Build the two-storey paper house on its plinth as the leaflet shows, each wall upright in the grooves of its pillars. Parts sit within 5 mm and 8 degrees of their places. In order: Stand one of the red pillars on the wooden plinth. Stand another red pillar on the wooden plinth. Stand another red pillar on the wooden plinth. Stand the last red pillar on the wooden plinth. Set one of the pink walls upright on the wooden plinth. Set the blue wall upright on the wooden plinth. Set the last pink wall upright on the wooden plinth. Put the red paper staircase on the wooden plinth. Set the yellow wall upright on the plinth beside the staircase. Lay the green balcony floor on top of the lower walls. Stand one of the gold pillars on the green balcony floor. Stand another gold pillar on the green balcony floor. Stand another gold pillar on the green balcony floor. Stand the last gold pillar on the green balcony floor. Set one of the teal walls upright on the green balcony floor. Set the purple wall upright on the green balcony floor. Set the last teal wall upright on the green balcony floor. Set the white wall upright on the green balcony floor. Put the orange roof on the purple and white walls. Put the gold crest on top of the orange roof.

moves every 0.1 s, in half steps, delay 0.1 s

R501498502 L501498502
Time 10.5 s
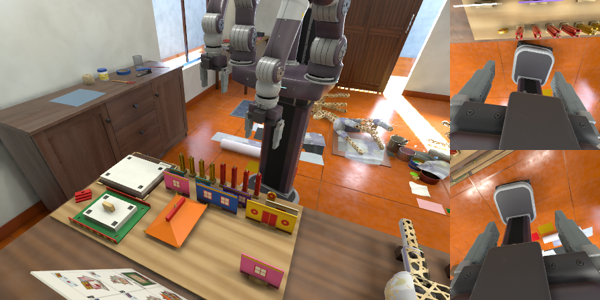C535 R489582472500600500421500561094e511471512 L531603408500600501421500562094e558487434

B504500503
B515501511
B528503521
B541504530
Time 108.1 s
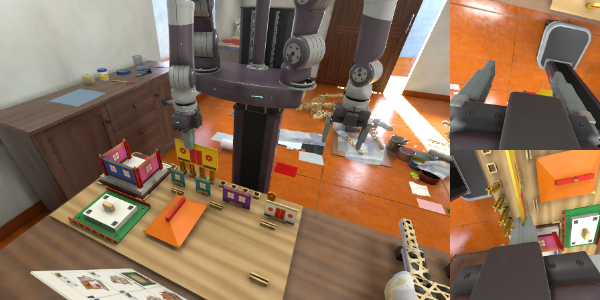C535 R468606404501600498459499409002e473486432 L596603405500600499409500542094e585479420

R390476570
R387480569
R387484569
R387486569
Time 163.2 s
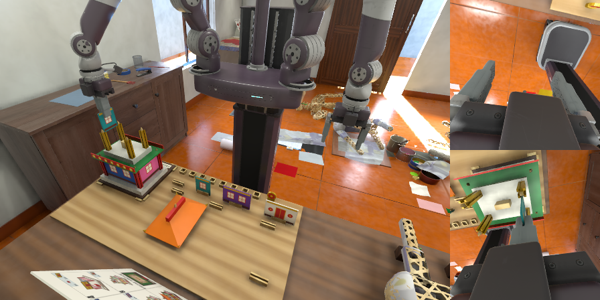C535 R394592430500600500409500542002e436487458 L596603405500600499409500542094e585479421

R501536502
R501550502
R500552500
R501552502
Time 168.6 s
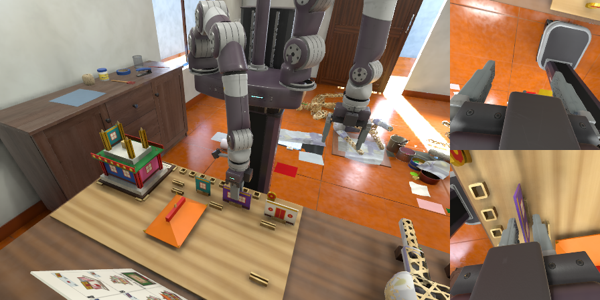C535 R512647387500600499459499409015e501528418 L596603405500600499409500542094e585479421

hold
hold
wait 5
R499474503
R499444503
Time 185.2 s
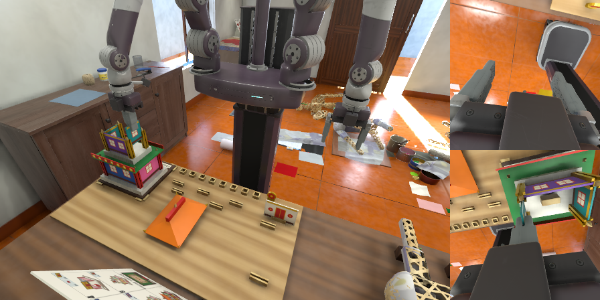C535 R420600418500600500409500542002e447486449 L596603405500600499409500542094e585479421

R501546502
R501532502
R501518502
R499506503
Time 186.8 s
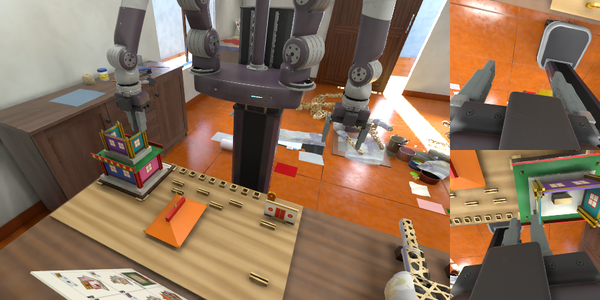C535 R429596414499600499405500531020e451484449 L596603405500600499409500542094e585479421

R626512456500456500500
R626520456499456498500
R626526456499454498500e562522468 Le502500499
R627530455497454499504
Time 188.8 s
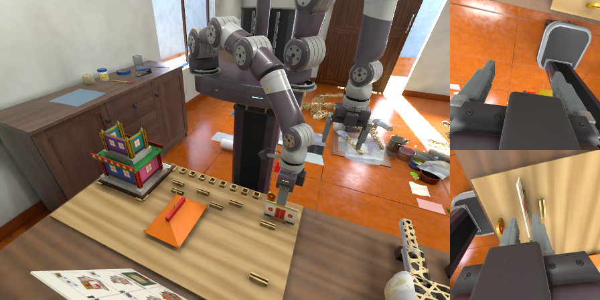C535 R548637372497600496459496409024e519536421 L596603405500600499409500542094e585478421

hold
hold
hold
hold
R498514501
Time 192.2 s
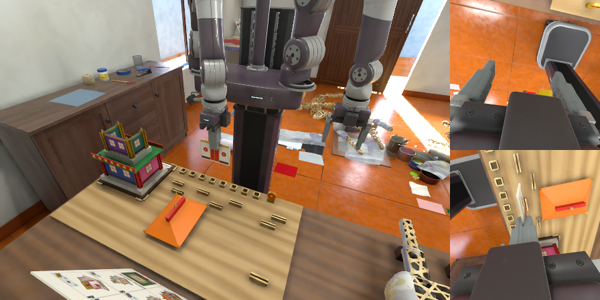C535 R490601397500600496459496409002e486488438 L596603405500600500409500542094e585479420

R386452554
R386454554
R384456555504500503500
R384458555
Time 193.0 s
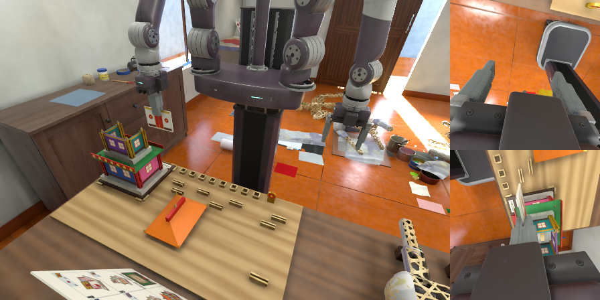C535 R442583418501600497458498409002e465474460 L596603405500600499409500542094e585479420

R380476555504500503500
R384492555
R397510549
R430528534
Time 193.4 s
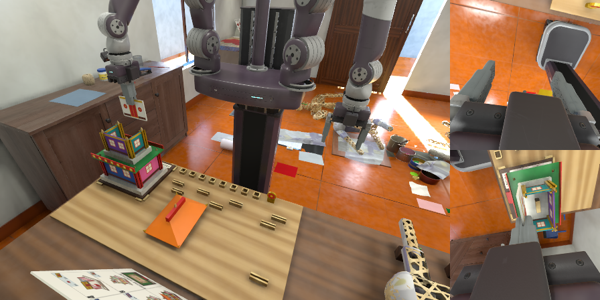C535 R417579429501600498458499409002e456474464 L596603405500600499409500542094e585479420

R468538516
R494528505501500502500
hold
hold
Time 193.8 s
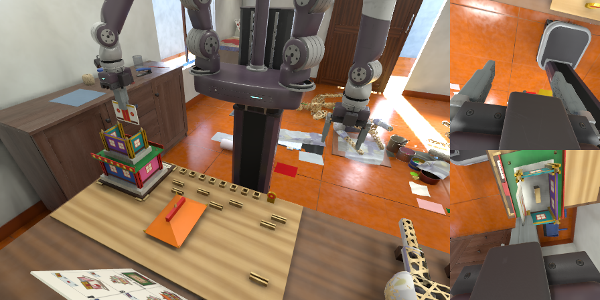C535 R411586432500600499458499409002e448478463 L595603405500600499409500541094e585479420

hold
R498500501
R498502501
R498504501502500499500
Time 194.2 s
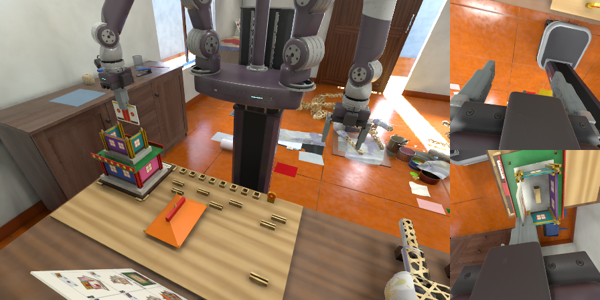C535 R411586432500600499458499409002e448478462 L596603405500600499409500542094e585479420

R500506500
R500508500
R501508502
R501508502
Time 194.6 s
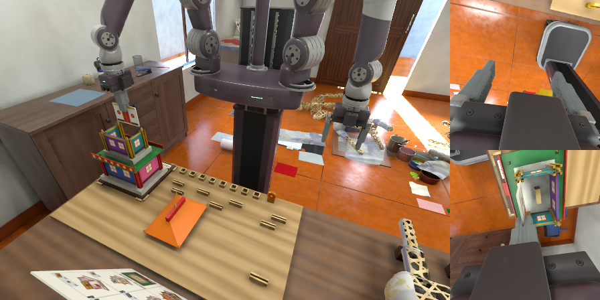C535 R411587432500600500458500409002e447479462 L596603405500600499409500542094e585479420

R501508502
R501510502
R501510502
R500508500
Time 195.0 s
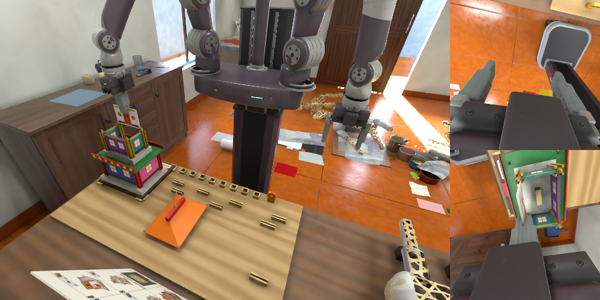C535 R411590432500600500458500409002e447480461 L596603405500600499409500542094e585479420

R500508500
R501508502
hold
hold
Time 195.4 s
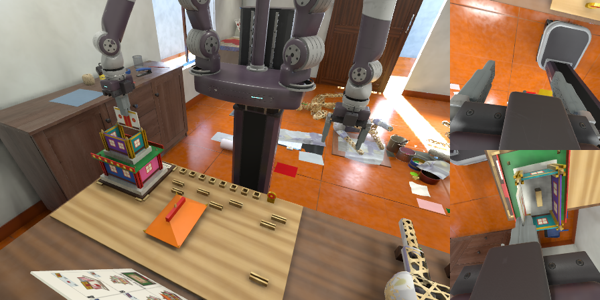C535 R411592432500600500458500409002e446481460 L596603405500600499409500542094e585479420

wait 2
R500518500
R501538502
R501550502
R499552503
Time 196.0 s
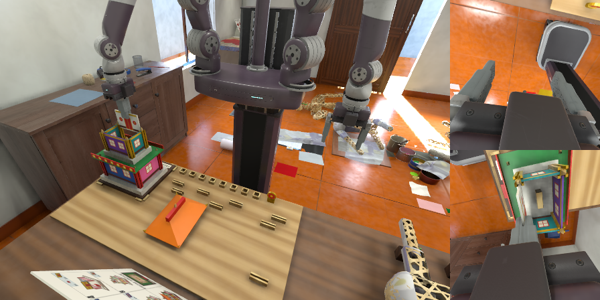C535 R411595432500600500458500409002e444483459 L596603405500600499409500542094e585479420

R500550500
R501546502
R501532502
R501518502
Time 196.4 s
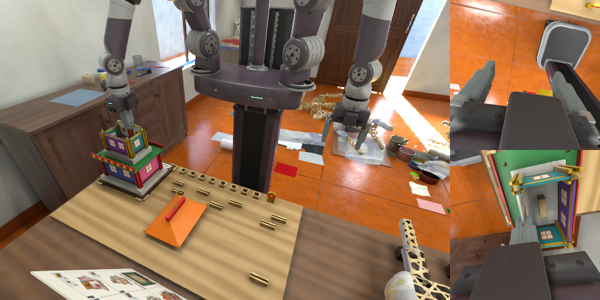C535 R411607432500600500458500409002e439490455 L596603405500600499409500542094e585479420

R501508502
R500502500500500500518
hold
R501498502
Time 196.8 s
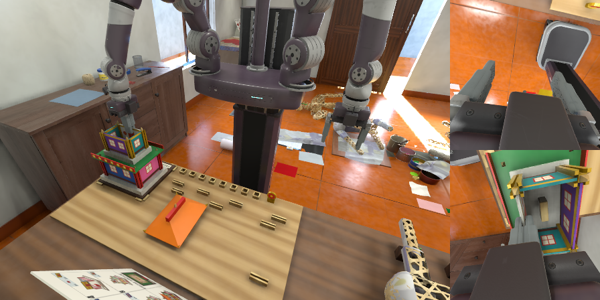C535 R411609432500600500458500409020e438492454 L596603405500600499409500542094e585479420

hold
R501498502
hold
hold
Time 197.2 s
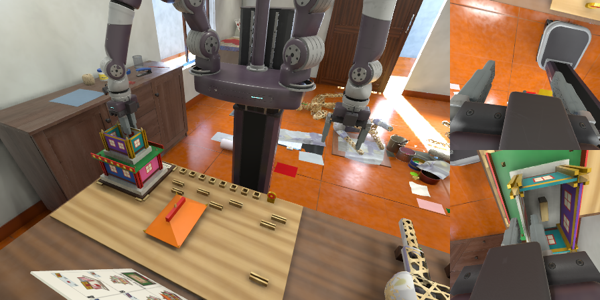C535 R411609432500600500458500409020e438492454 L596603405500600499409500542094e585479420

hold
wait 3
R503474501
R502444499
R504414495500504500500
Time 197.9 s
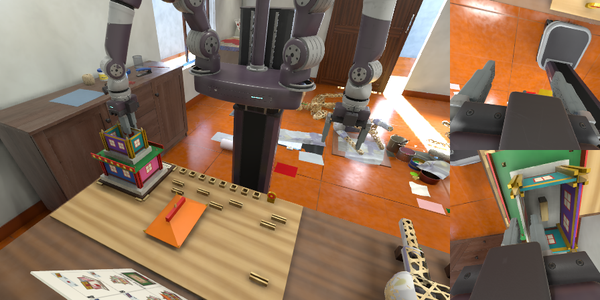C535 R411607432500600500458500409020e439490454 L595603405500600499409500542094e585479420

R513404486500512500500
R535434459500530500500
R556478433500548500500
R565514417499558498500
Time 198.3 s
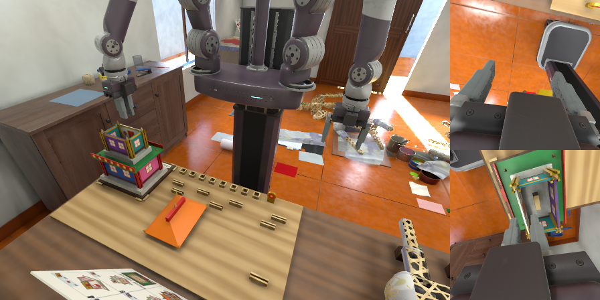C535 R414591428499600500449500414020e448481458 L596603405500600499409500541094e585479420

R566534414499562498510
R567544416499562498500
R567548416499560498512
R569556415497560499500
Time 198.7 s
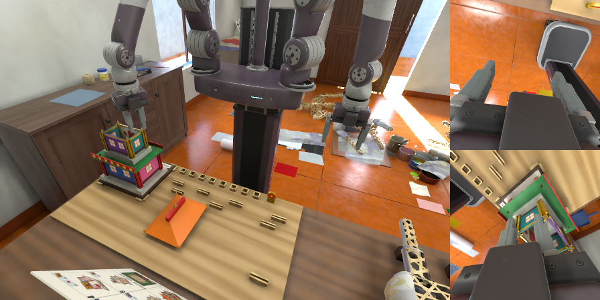C535 R428596410499600500417500444030e453485447 L596603405500600499409500542094e585479420

R569560415497562499500
R568564418497562499500
R566566419497560499500
R564570420497556499500
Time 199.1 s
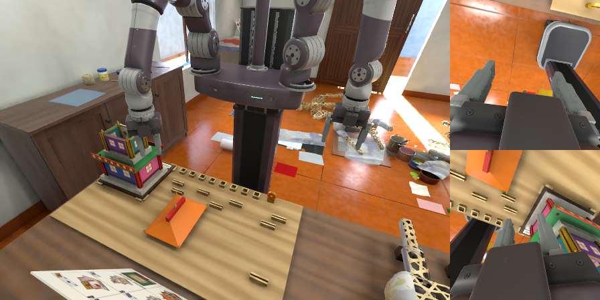C535 R443609392500600500401500485040e458496432 L596603405500600499409500542094e585479421

R563574422497556499500
R557578428496552500500
R551578438496546500500
R538566456497534499500
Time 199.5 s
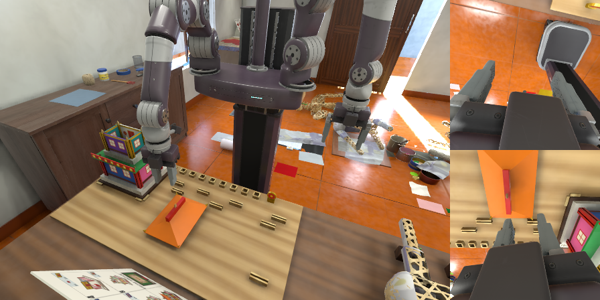C535 R456625376500600500403499525040e465513419 L596603405500600499409500542094e585479421

R521548476497520499500
R509526491
hold
hold
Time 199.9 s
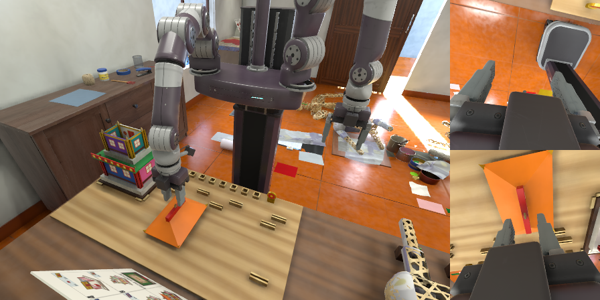C535 R461635369500600500409500540040e468524414 L596603405500600499409500542094e585479421

hold
R498518501500502500500
R496538500
R497546499
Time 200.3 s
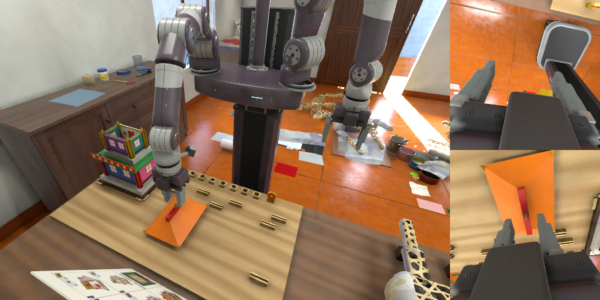C535 R461637369500600500409500541040e468526414 L596603405500600499409500541094e585479421

R498540501
R499524503
R499508503
hold
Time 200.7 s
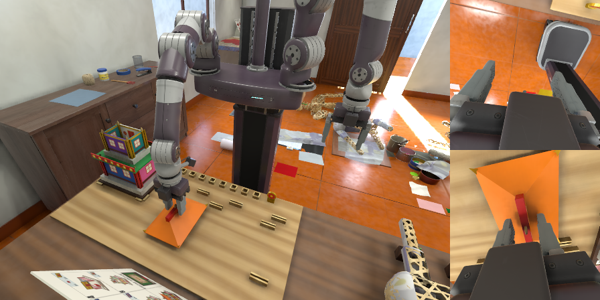C535 R461645369500600500409500541040e468534412 L596603405500600499409500542094e585479421

hold
R499498503498500501460
hold
hold
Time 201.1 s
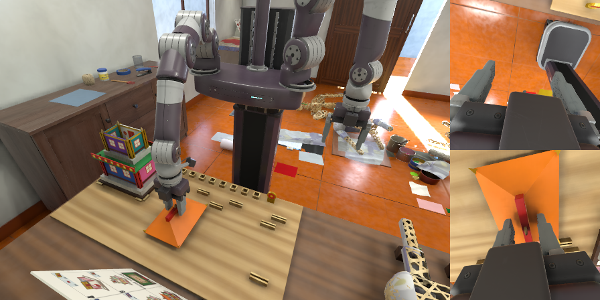C535 R461645369499600499409500541038e468533412 L596603405500600499409500541094e585479421

hold
hold
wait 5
R498466501
R498432501
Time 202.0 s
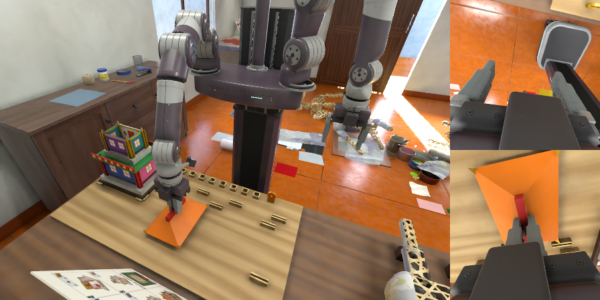C535 R461645369499600499409500541011e468533412 L596603405500600499409500542094e585479421

R499396503
R500376504
R499366503
R497362504
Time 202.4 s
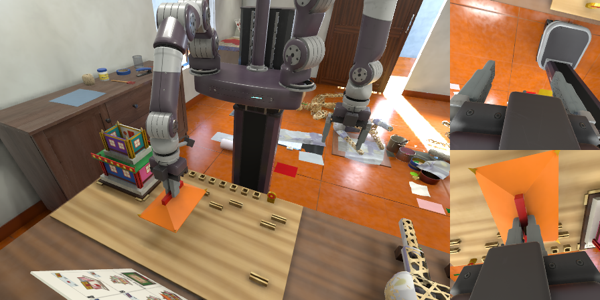C535 R461619369499600498409500541011e468512418 L596603405500600500409500541094e585479420

R489366513502492499500
R475372526502480499500
R452392552503462501500
R433412571503446501500
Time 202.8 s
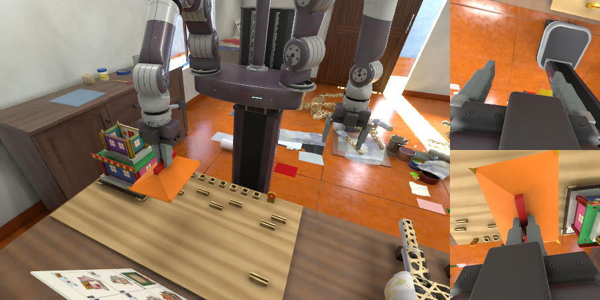C535 R457596372499600498405500531011e468497426 L596603405500600500409500542094e585479420

R423432582504438500500
R421444586504434500500
R421454586503432501500
R420462584503434501500
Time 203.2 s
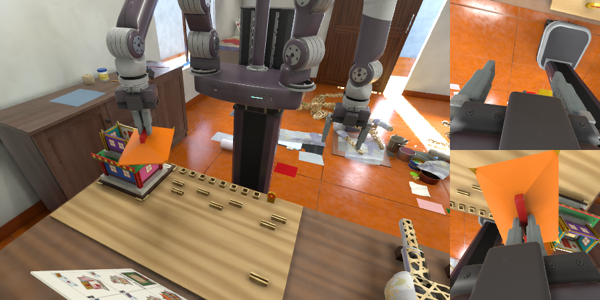C535 R441582389500600498401500486011e462484440 L596603405500600500409500542094e585479420

R420470584503434501500
R421476586501434502500
R421484586501434502500
R421492586503434501500
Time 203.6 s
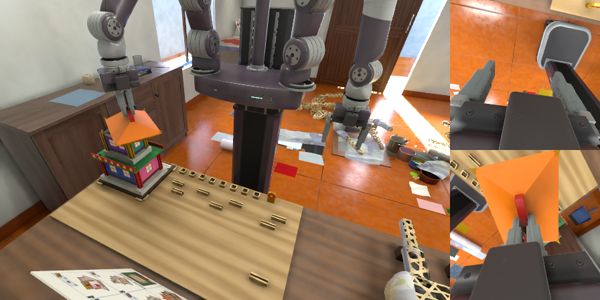C535 R422576408500600498423499437011e455477454 L596603405500600499409500542094e585479420

R421508583503434501500
R427522576501440502500
R450536555501458502500
R474540532501476502500
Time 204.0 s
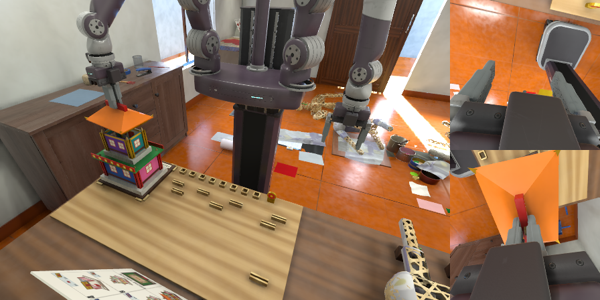C535 R408580422501600499454499411011e447479459 L596603405500600499409500542094e585479420

R489528514
hold
hold
hold
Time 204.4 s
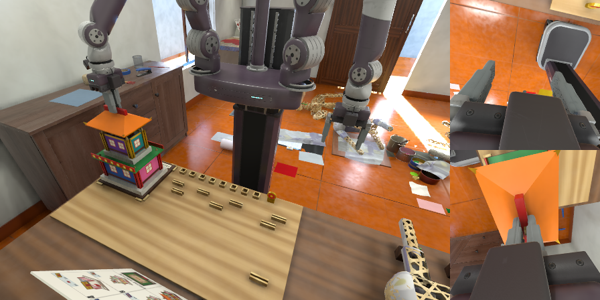C535 R407584424500600499458499409011e446480458 L596603405500600499409500541094e585479420

hold
hold
R500500500500498500500
R502504499
R504506500
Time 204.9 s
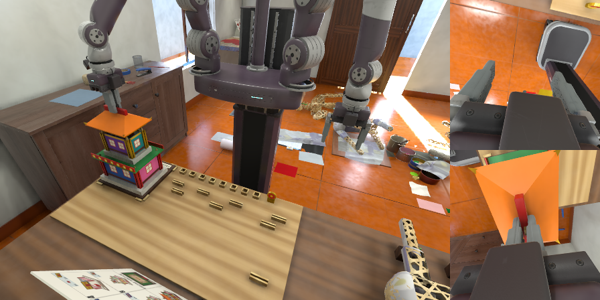C535 R407585424500600500459500409011e446480458 L596603405500600499409500542094e585479420

R503508501
R501508502
R499508503
R501510502
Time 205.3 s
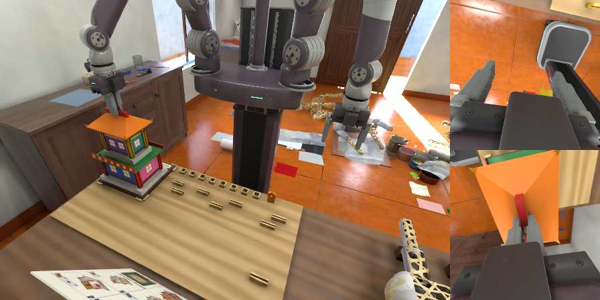C535 R407587424500600500459500409011e445481457 L596603405500600499409500542094e585479420

R500510500
R500510500
R501508502
R501506502
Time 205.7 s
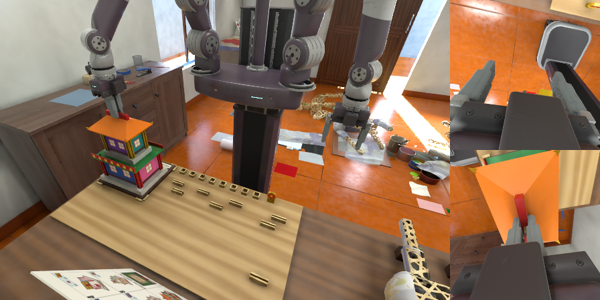C535 R407589424500600500459500409011e444482456 L596603405500600499409500542094e585479420

hold
hold
hold
hold
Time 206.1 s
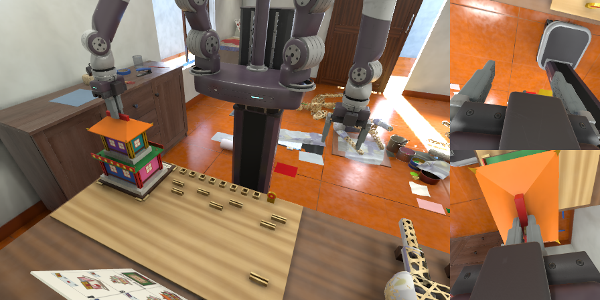C535 R407589424500600499459499409011e444483456 L596603405500600499409500542094e585479420

R501500502
hold
hold
R501500502500500500519
hold
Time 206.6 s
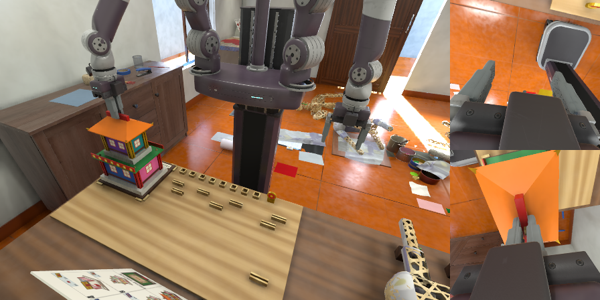C535 R407589424500600499459499409011e444483456 L596603405500600499409500542094e585479420

hold
hold
hold
hold
R501472502
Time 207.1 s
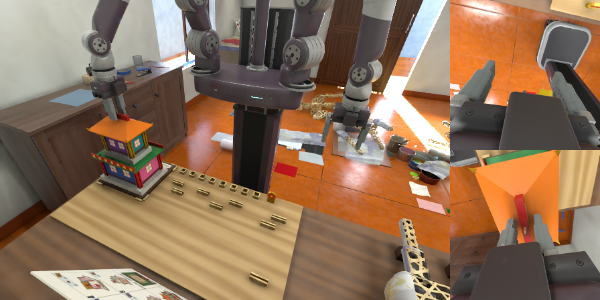C535 R407590424500600499459499409030e444483456 L596603405500600499409500542094e585479420

R506448499
R530438493
R561446487
R593478479
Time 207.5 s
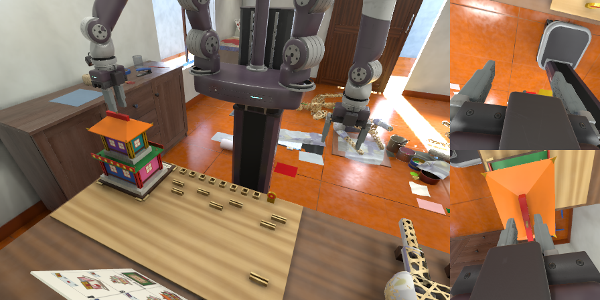C535 R411580423500600499459499409030e448478459 L595603405500600499409500541094e585479420

R617516474
R628540473
R625546472
R623550473
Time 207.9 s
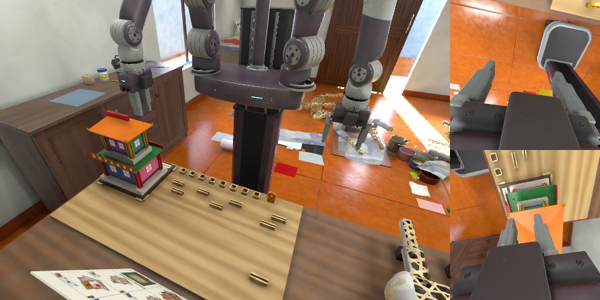C535 R439585416499600500459499409030e462476457 L596603405500600499409500542094e585479420

R623550473499500498503
R623552473
R623554473
R624556474
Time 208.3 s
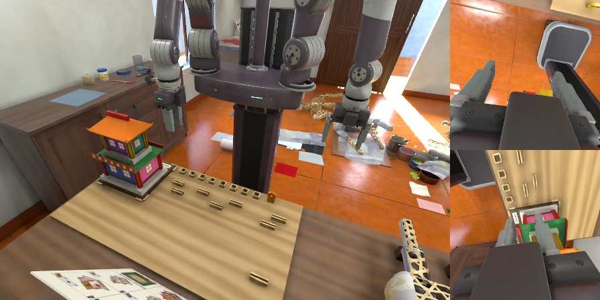C535 R461595411499600500459499409033e469479450 L596603405500600499409500542094e585479420

R621556474
R621558474
R619560473
R619562473
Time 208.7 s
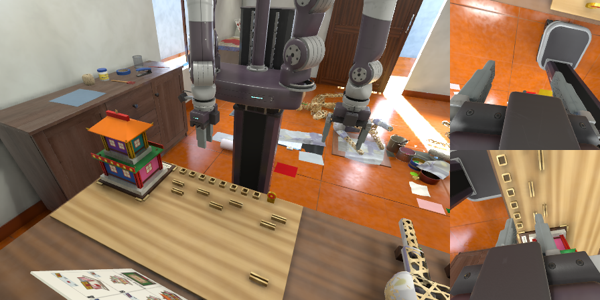C535 R487607405499600500459499409033e482487440 L596603405500600499409500542094e585479420

R620562474
R620562474
R618564475
R615566474
